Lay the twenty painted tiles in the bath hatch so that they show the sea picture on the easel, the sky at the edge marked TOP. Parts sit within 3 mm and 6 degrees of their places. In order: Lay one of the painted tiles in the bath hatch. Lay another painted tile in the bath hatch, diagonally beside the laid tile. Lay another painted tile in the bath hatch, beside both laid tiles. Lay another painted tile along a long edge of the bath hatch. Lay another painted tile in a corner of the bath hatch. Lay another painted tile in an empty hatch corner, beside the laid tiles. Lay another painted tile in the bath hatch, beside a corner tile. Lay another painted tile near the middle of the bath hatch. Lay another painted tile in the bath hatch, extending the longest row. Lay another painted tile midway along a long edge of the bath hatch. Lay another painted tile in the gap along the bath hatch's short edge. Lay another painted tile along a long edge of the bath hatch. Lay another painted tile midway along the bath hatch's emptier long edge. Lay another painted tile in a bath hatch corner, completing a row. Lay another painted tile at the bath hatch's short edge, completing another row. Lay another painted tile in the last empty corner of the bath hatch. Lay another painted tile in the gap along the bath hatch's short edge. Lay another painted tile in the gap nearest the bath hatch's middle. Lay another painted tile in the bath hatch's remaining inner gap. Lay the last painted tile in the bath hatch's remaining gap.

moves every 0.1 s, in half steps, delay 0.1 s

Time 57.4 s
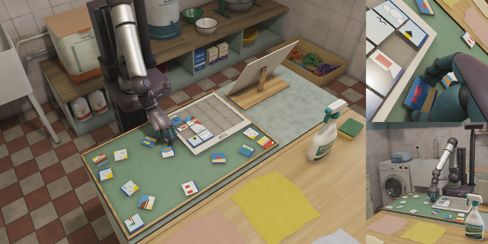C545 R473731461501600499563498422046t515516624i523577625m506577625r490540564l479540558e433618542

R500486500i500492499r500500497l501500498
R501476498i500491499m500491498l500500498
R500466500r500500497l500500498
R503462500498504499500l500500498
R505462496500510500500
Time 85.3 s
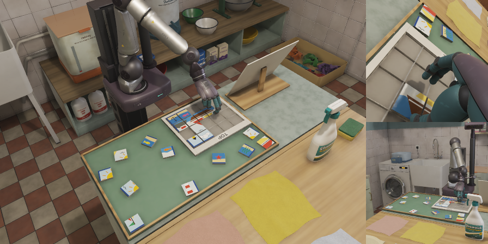C545 R521721493501600499560499420057t515511625i524583625m506583625r490541565l478539559e437618546

R503488404498460499500
R501492403498460499500
R502494396498458499500
R505494385498454499500
R503496374500448497500
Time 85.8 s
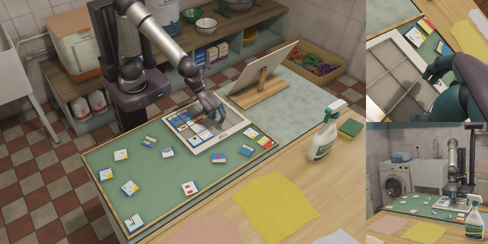C545 R522719474501600499579499439057t515511625i524583625m506583625r490541566l478540559e440620535

R505500358500442497500
R505508345500436497500
R503518351500440497500
R501528367500446497500
R498530403500460497500
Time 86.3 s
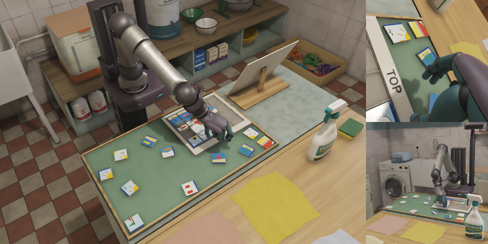C545 R524720444501600500597499476057t515511625i524583625m506583625r490541566l478540559e439631504

R499528436498474499500
R498520466498486499500
hold
hold
hold
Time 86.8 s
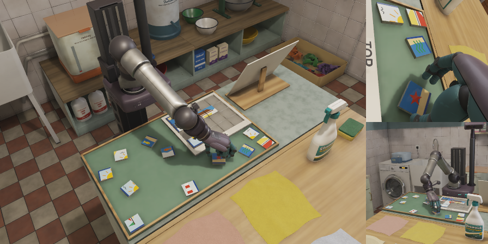C545 R524726430502600500600498495057t515511625i524583625m506583625r490541566l478540559e439643489

hold
hold
hold
R500498503
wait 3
R499512502
R498526503500498500500
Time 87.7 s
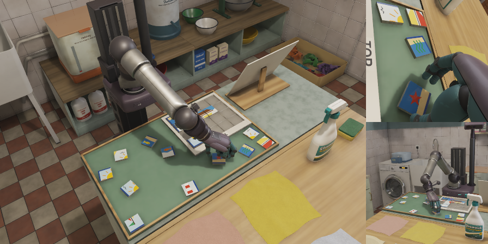C545 R524726430502600500600498495057t515511625i524583625m506583625r490541566l478540559e439643489

R498532503
R499524502t500506500i500494500m500494500
R499514502t500512500i500488500m500488500
Ri500488500m500488500
Rt500501500i500501500m500501500
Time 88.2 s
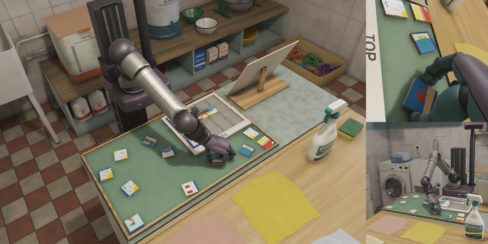C545 R524730431502600500600498496047t515515625i524577626m506577626r490541566l478540559e439645487

Rt501508499i499500500m500500499r500500499l501500499
Rt501515497i499497499m500497498r500500497l501500497
R499500502t501517497i499493499m500494498
R499492502t501518497i499489499m500490498r500500497
R499480502500502500500i499489498r500500497l500500498
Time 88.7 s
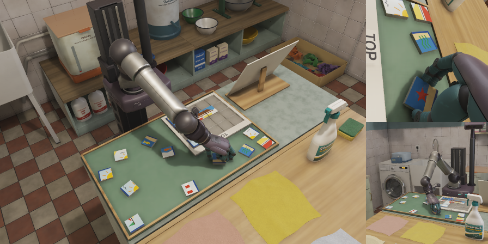C545 R524731431502600500600498496045t515517624i523578626m506578625r490541563l479540556e439645487

R498466506500506500500l500500498
R495458514500514500500r500500497l500500498
R489456534498532499500i500491499r500500497l500501498
R483458555498554499500
R476464577498576499500r499501498l500501498
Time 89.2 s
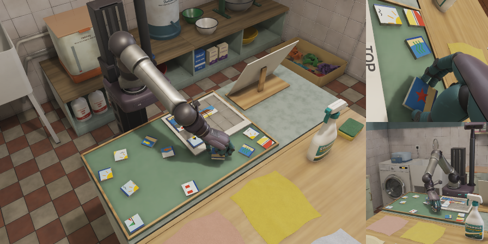C545 R523724434502600500599498484045t515517624i524576625m507577625r491540559l479540553e439640492

R469470590498588499500
R470478585498586496500
R474484573498576496500r500501499l500501499
R477490563498566496500e529468613
R481494558497560498500e525480599
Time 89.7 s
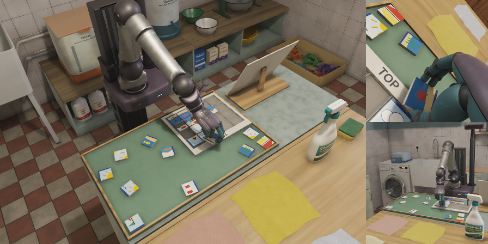C545 R518719450503600498574496433045t515517624i524576626m507577625r490542557l478541552e443624522

R481494558498558499500r500501499e519486587
R482496557498558499500e515490577
R483496555498558499500
R483496555497560498500
R479496567496570499500
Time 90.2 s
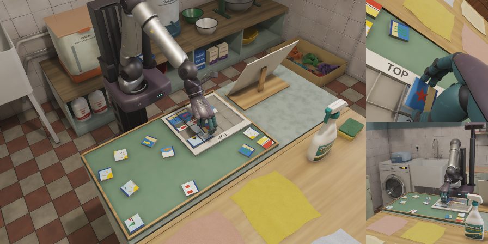C545 R514719462502600496541495409045t515517624i524576626m507577625r490543556l478542551e447620540

R473496578496582499500
R471496591494596501500
R468498599494606501500
R466502607494610501500
R466504610496614502500
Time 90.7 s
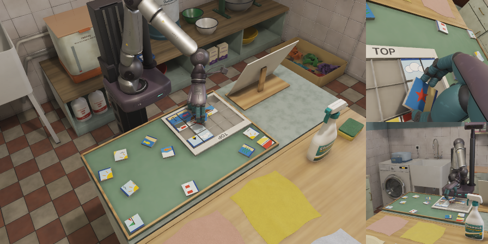C545 R509719479499600492479492403045t515517624i524576626m507577625r490543556l478542551e449620549

R467512606498606503500
R473520595499594504500t502518497
R479526574499572504500
R486528552502552504500e549520515
R489524532503530502500
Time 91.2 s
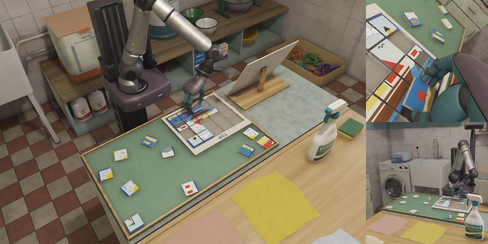C545 R503722498492599492423489437045t515517624i524576626m507577625r490543556l478542551e459624553

hold
hold
R499500502500502500500
hold
hold
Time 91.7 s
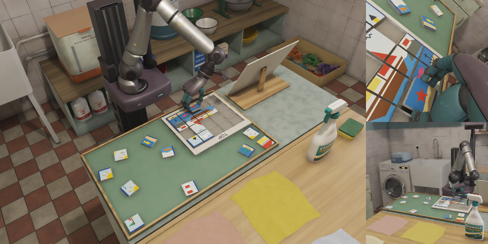C545 R502725501491599494417489445045t515517624i524576626m507577625r490543556l478542551e463625554

R499506502
R500510500
R500514500
R500512500t502514498i499493499m499494499
R497508500t500505500i500498500m500498500
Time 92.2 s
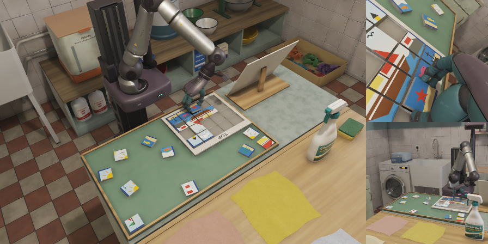C545 R502727501491599494417489445045t516516624i524577626m507577625r490543556l478542551e465626554

Rt500499500i500501500m500501500
R497500500t500497500i500503500m500503500
Rt500495500i500505500m500505500
Rt500495500i500506500m500506500r500500503l501498502
Rt499497500i500504500m500504500r500499504l500499503
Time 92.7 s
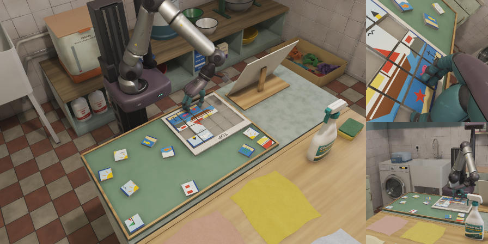C545 R502727501491599494417489445055t516511625i524582626m507582626r490543557l478541552e466626554

Ri500501500r500498507l501498506
R497498500r500499504
R497490500r500501503l500500503
R498478499r500500502l500500502
R499466492501500498500r500500502l500500502
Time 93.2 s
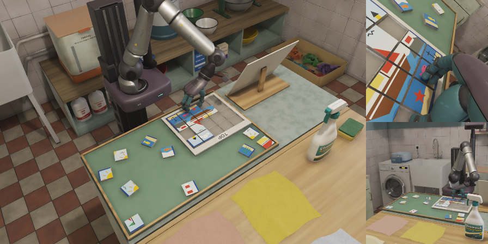C545 R502726501491599494417489445058t515510625i524583626m506583626r490542563l478540557e465626554

R497462480
R494466452501502498500r500499501
R491474423501504498500r500499501
R491482387501506498500
R487490362502508497500r500500501
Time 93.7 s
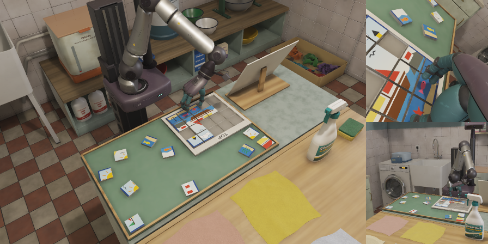C545 R502720492492600495416490446058t515510625i524583626m506583626r490540565l478540559e463625552

R486492346501510496500
R484494342501510496500
R484494339501510496500
R484496339501510496500
R484498339501508496500
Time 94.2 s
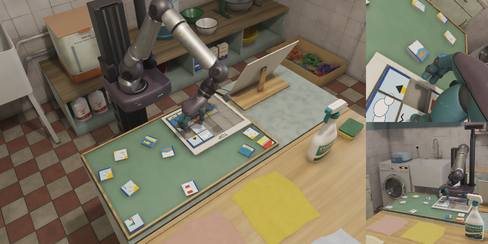C545 R500719457494600497412493452058t515510625i524583626m506583626r490540566l478540559e476633537

R484500339500508497500
R483502341500508497500
R483504341501510496500
R484506342501510496500
R486510343499510494500
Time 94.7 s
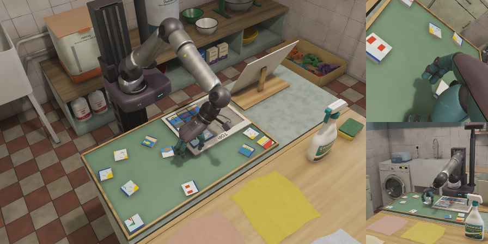C545 R497719423496600499409496459058t515510625i524583626m506583626r490540566l478540559e483647514

R487520359499508494500
R488528380501506496500
R490530414500504497500
R492528444
R496518472498502499500
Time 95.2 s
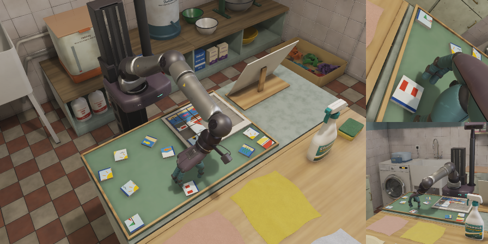C545 R495724401498600500407498463058t515510625i524583626m506583626r490540566l478540559e483664495

R497508488
hold
hold
hold
R499514502
R499526502
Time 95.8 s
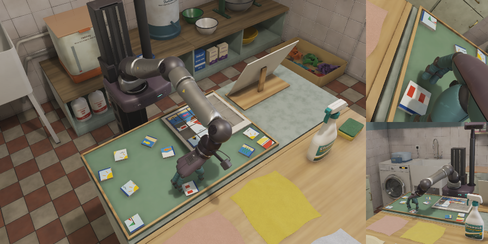C545 R495726398498600499407498463058t515510625i524583626m506583626r490540566l478540559e482668491

R499532502
R497524500t500506500i500494500m500494500
R497514500t500512500i500488500m500488500
Ri500488500m500488500
R499502502t500505500i500498500m500494500
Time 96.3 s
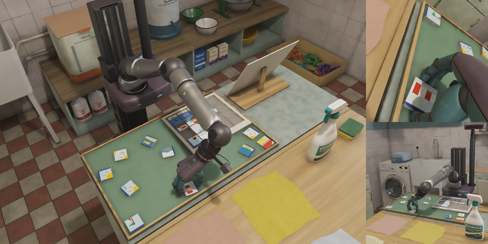C545 R495730398498600499407498463047t515515625i524576626m507577626r490540566l478540559e483669491

Rt501506499i499497499m500498499r500500499
Rt501513498i499494499m500496498r500500497l500500498
Rt502519497i499490498m499492497l501500497
R499494502i499491498r500500497
R497486500t502519497i499489498m499490498r500500497l501501498
R497474500r500500497l500500498
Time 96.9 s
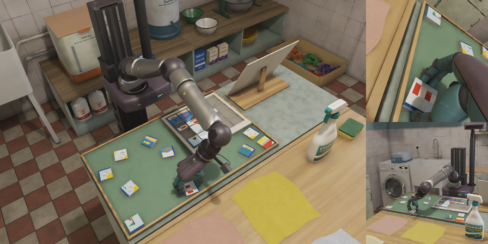C545 R495730398498600499407498463045t515515625i524575625m506575625r490540563l479540556e483669491

R496466502500498500500m500491498r500500497l500500498
R496464505500494500500
R497462510500486500500t501519496r500501497l500501498
R499460522500468500500
R498462536500448500500
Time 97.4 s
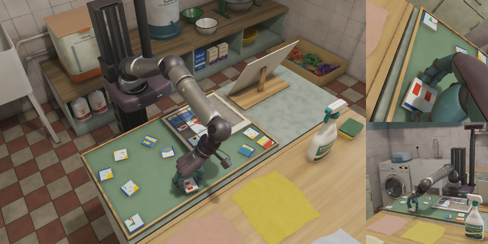C545 R495724399498600499409498459045t515515624i524575625m506575626r490541559l479540553e482663495

R497470553500426500500t501519497r499501498l500501498
R497482566499408502500
R499490574497396500500
R498496579497392500500r500501499
R498498579498392499500
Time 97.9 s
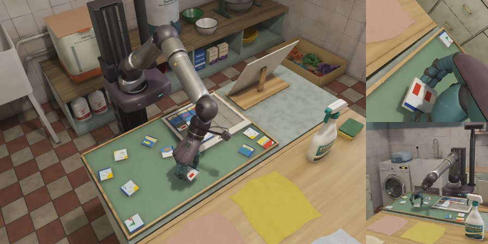C545 R495719409498600498441497419045t515515624i524575625m506575626r490542556l478542551e476642512

R497498576500392500500
R497498573498396499500
R497496570498398499500
R496496565498406499500
R496494558498416499500
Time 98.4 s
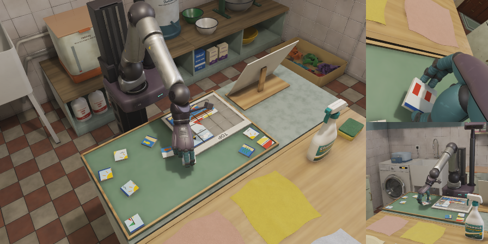C545 R495719424500600497514497401045t515515624i524575625m506575626r490542556l478542551e453626522

R497496553497422498500
R497496550498424499500e405496483
R496498552500422497500e410502476
R497498553500418497500
R498498559501408496500
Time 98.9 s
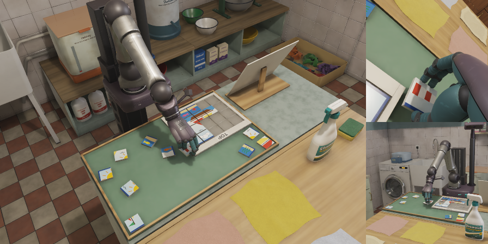C545 R494719437502600496571496429045t515515624i524575625m506575626r490542556l478542551e428624519

R499496564501400496500
R498496569502394494500
R498498572502392494500
R497500573504390495500
R497502570504394495500
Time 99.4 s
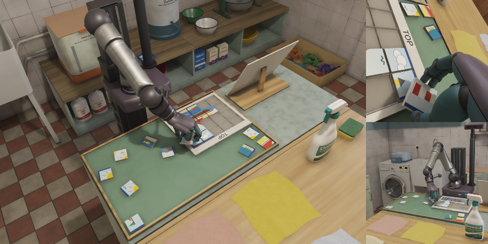C545 R494720450504600498599495486045t515515624i524575625m506575626r490542556l478542551e415628511

R496512562504406498500
R497522550504422498500
R498528536504444498500
R499524524503464500500
R499516514503482500500
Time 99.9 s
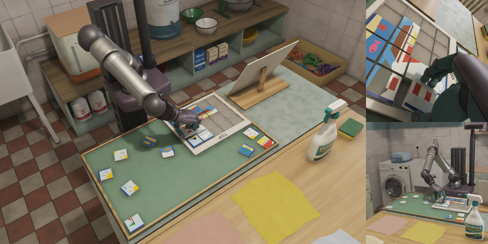C545 R494723462506600503587494548045t515515624i524575625m506575626r490542556l478542551e410637499

hold
hold
hold
R499502502
R499506502
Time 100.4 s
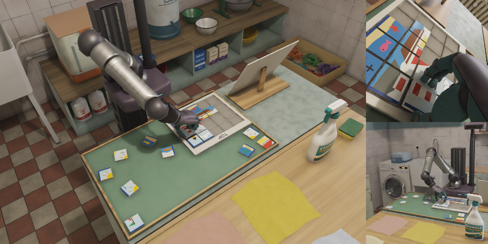C545 R494725463506600504583493555045t515515624i524575625m506575626r490542556l478542551e411639496

R499508502
R500508500t500514498i499493499m500493498
Rt500505500i500498500m500498500
Rt500499500i500501500m500501500
Rt500497500i500503500m500503500
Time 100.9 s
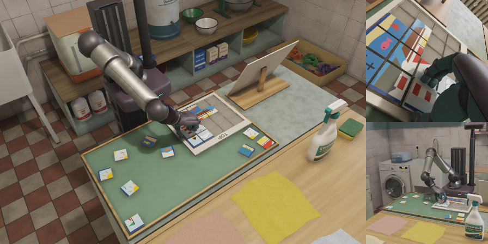C545 R494727463506600505583493555047t515514624i524575626m506576626r490542556l478542551e411639495

Rt500495500i500505500m500505500
Rt500494500i500508500m500508500r500500503l501498502
Rt500496500i500506500m500505500r500499504l501497503
Rt500499500i500503500r500498507l500498505
Rt501502500r500500504
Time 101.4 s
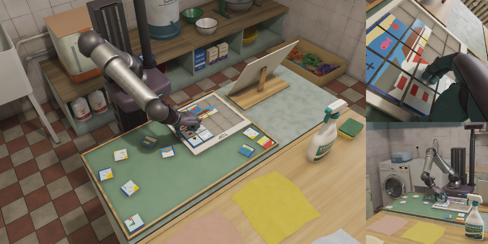C545 R494727463506600504583493555060t514508624i524583626m506583626r490542559l479539554e411639495

R500490503r500500504l500500502
R498480503r500500502l501500502
R492466501498504499500t500501500r500500502
R483462499500512500500r500500502
R461466495499530502500l500500502
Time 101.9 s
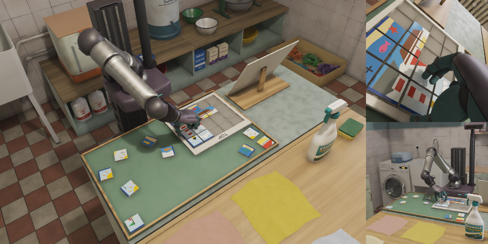C545 R493722463506600504585493553058t515510624i524583626m506583626r490541564l479539558e410637498

R436474491499548502500r500499501
R407482487498570503500r500499501
R387490484499586504500
R373500481499594504500
R372512480501596506500
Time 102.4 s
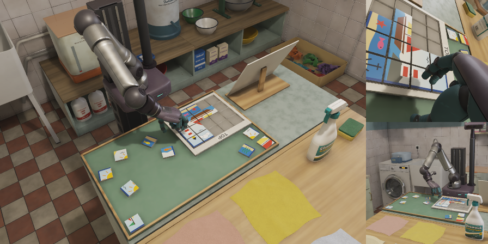C545 R475719460505600500600495507058t515510624i524583626m506583626r490540566l478539559e406626521

R382522483501588506500
R400530486501576506500
R427532490500556503500
R452528494500536503500
R474520495
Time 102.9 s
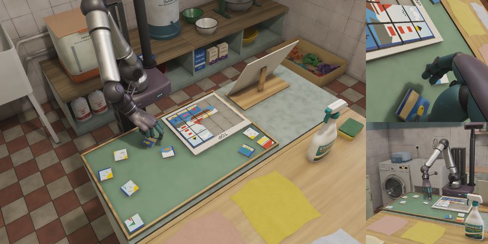C545 R456724457502600500590498457058t515510624i524583626m506583626r490540566l479539559e410621534

R488510499499508502500
hold
hold
R500498500500500500500
R500498500
hold
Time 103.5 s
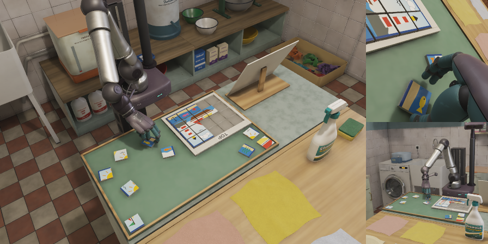C545 R454726457502600499589498454058t515510624i524583626m506583626r490540566l479539559e410621534

R499506502
R500520500
R502530501
R502528501
R500520500t500512500i499488500m500488500
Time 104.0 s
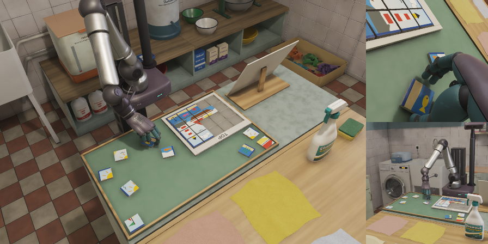C545 R454729457502600499589498454058t515510624i524583626m506583626r490540566l479539559e408622532

hold
Rt500511500i500489500m500492500
Rt500503499i500499499m500499498
Rt500510499i499496499m500496498r500500498l500500498
Rt501517497i499493498m500492497r500500497l501500497
R500496500t501518497i499492499
R502486501t501519497i499491499m499491498r500500497l501501497
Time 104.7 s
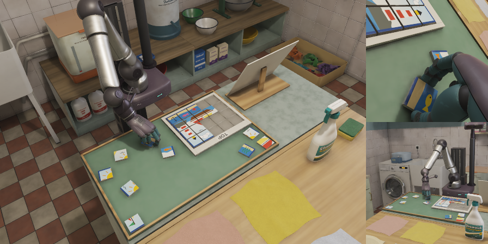C545 R454731456501600499589499454045t515516624i524576625m507576625r490540564l479539557e407623531

R505474504500498500500r500500497
R508462509500496500500l501501498
R525458524500486500500m500491498r500500497l500500498
R546458542502476501500
R575460567500462503500r500501497l500500498
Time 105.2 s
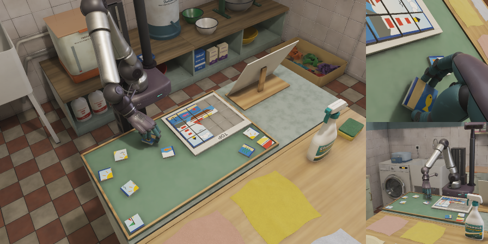C545 R457725459501600499591499458045t515516624i523576626m506576625r490540560l479540554e412621536

R597464587502450504500
R614472602502440504500
R622482608502436504500r499501498l500501499
R624492612501436506500
R624498612501436506500
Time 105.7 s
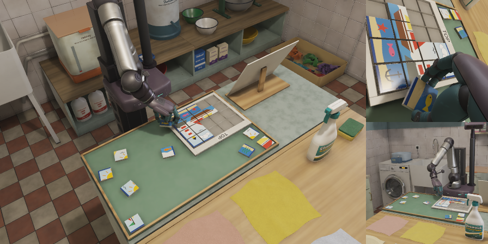C545 R478719477498600500600502495045t515516624i523576626m506576625r490541557l479540552e421619542

R624502612499436504500
R622504611500434503500r500502499l500501499
R616510606500438503500
R602520593500446503500
R580526573499458502500
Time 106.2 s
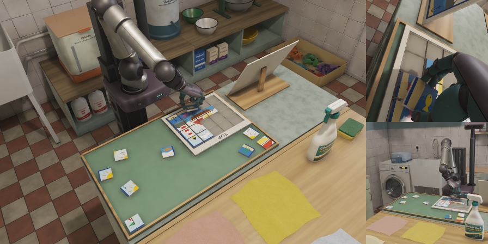C545 R504720500494600498591506540045t515516624i523576626m506576625r490543556l478542551e421621526

R556528552497472500500
R531522531498482499500
hold
R504504505
hold
